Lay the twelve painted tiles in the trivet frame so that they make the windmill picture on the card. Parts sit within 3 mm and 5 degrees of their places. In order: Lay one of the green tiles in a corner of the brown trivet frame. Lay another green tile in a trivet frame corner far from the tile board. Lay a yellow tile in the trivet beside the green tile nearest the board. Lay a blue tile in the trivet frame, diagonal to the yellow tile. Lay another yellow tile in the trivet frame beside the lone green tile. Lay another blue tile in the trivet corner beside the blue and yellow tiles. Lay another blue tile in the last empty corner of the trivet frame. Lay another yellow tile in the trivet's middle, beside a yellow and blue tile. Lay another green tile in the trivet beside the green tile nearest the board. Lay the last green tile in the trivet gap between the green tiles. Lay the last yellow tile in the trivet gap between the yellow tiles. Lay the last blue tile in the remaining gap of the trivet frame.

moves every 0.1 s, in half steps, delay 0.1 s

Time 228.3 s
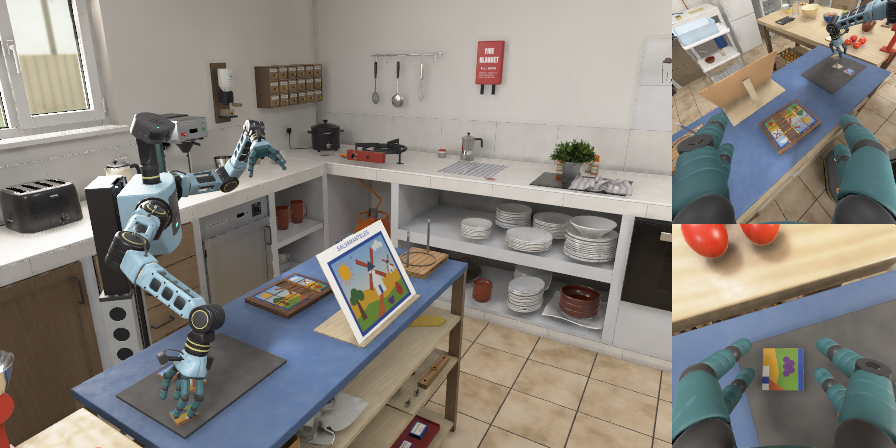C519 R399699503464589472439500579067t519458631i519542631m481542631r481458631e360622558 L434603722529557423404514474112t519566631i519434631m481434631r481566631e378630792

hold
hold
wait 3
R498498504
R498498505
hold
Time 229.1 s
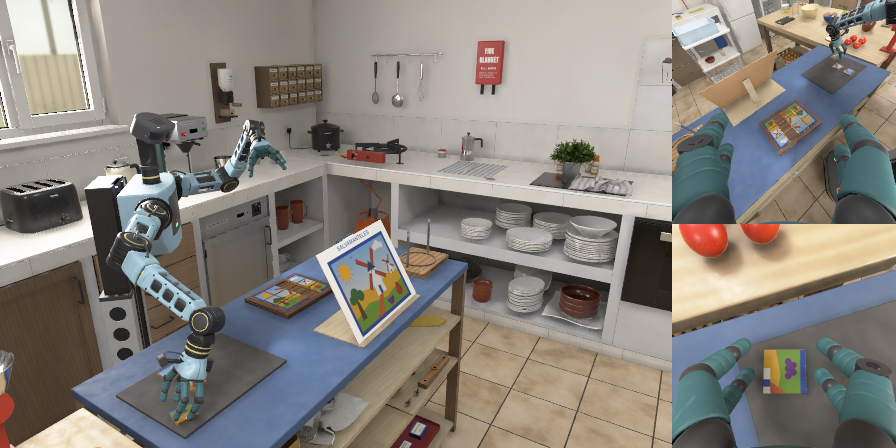C519 R399700503464589472439500579067t519458631i519542631m481542631r481458631e360622558 L434603722529558423404513474112t519566631i519434631m481434631r481566631e378630792

hold
hold
R497506502
R497516502502502499500
R496522500
R497520502
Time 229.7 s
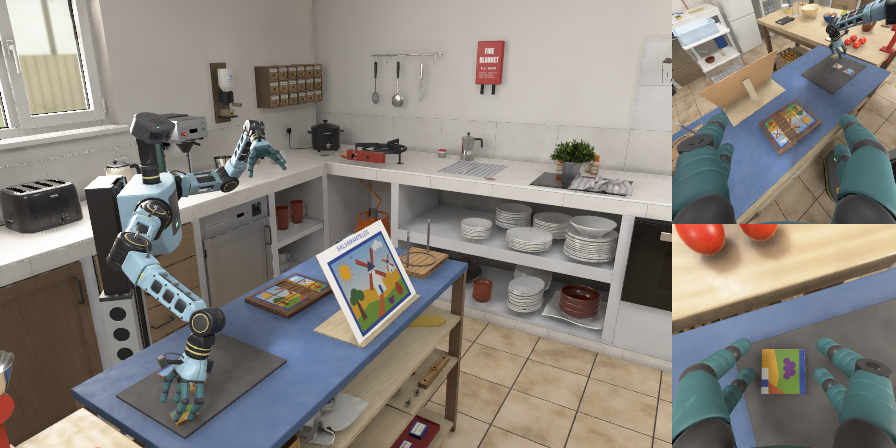C519 R399702503464589473440500580067t519458631i519542631m481542631r481458631e361622558 L434603722529557423404513474112t519566631i519434631m481434631r481566631e378630792

R497514502
hold
R498502501
hold
hold
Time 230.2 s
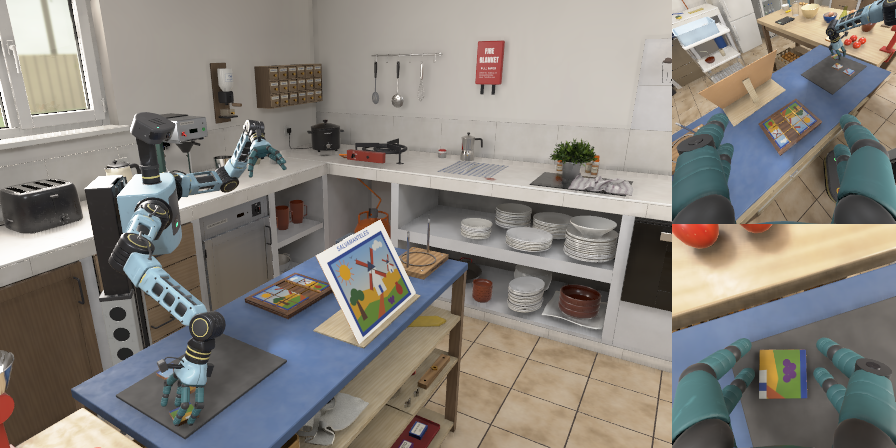C519 R399704503464589473440500580067t519458631i519542631m481542631r481458631e362623559 L434603722529557423404513474112t519566631i519434631m481434631r481566631e378630792

hold
R496500500t500512500i500488500m500488500r500512500
hold
Rt500512500i500488500m500488500r500512500
Rt500512500i500488500m500488500r500512500
Rt500501500i500499500m500498500r500502500
Rt500501499i500496499m500493499r500507499
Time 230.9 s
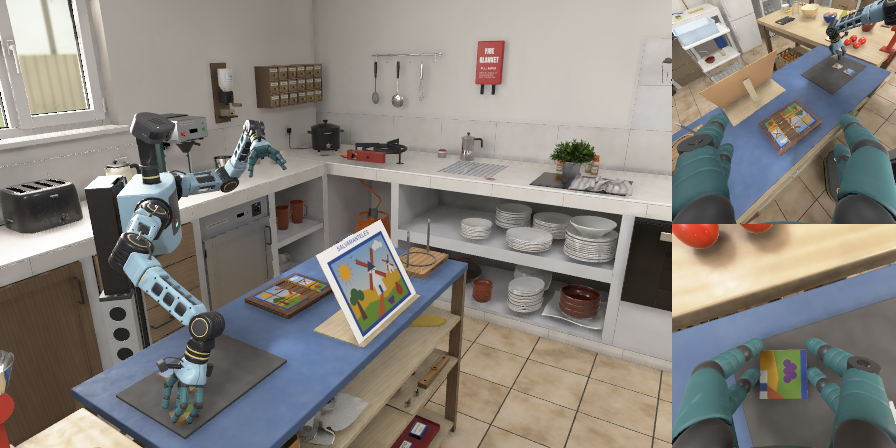C519 R398704503464589473440500580036t519475631i519527631m481533631r481465632e362623559 L434603722529557423404513474112t519566631i519434631m481434631r481566631e378630792

R497496499t500502499i500493498m500488498r500513498
R497490499t500506498i500490497m500486497r500515497
R497482499i500492498
R497476502t500502499i500496499
R498474504
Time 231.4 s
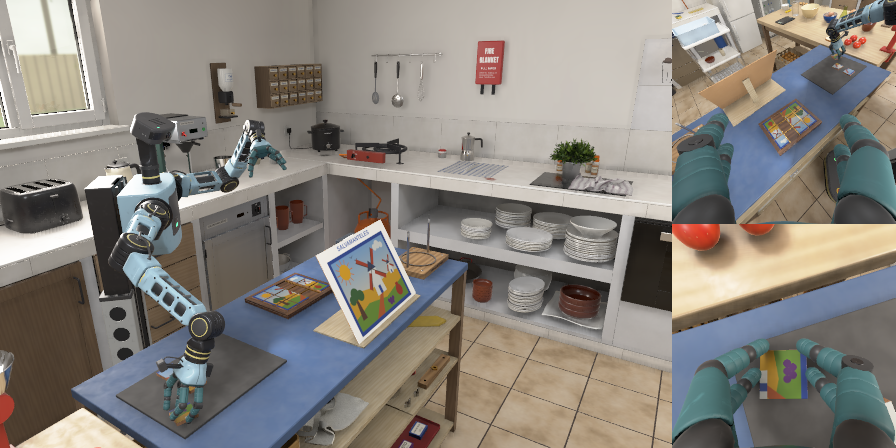C519 R398703502464589473440500580024t519478629i519519629m481532631r481466631e361622558 L434603722529558424404513474112t519566631i519434631m481434631r481566631e378630792

R498476504
hold
R498490501
hold
hold
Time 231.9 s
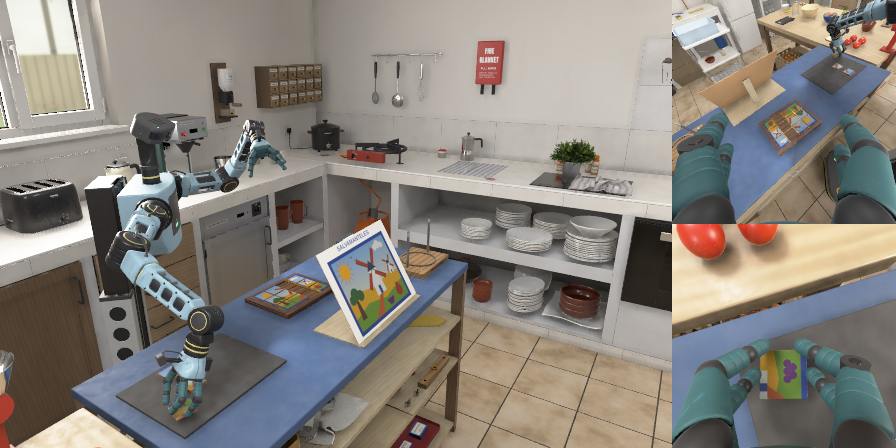C519 R398699503464589473440500580024t519478629i519518628m481532631r481466631e360621558 L434603722529558423404513474112t519566631i519434631m481434631r481566631e378630792

hold
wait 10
R503486514498490501500
R512476530498482501500e473492497
R522470552498468501500
R531472567497460499500
